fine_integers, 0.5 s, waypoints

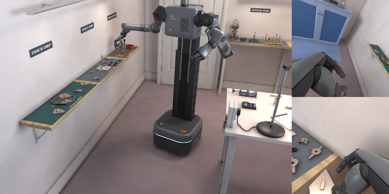R -6 -726 73, 28 30 -91, 59 -81 -9, 18, tips 16 22 124, 26 70 125, 6 44 75, -13 41 66. L 517 284 307, 3 -82 -57, -90 -27 34, 8, tips 16 -29 123, 25 -63 125, 6 -44 75, -13 -40 67. Base. Camera 2161 913 887, -76 -46 -46, -52 85 1
-632,-72645,7344,-27469,-8636,-5435,1846,1648,2219,12368,2564,7043,12528,560,4385,7453,-1316,4073,6624,51681,28394,30674,19230,-11890,6609,820,1634,-2902,12337,2500,-6347,12467,560,-4397,7479,-1308,-3999,6655,0,0,0

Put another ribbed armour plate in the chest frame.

-956,-72820,6623,-27788,-9170,-4850,1904,1654,2242,12389,2531,7089,12523,560,4387,7464,-1330,4061,6572,51675,28413,30669,19229,-11890,6611,809,1647,-2961,12339,2478,-6435,12431,560,-4399,7490,-1315,-3998,6666,-2,0,1
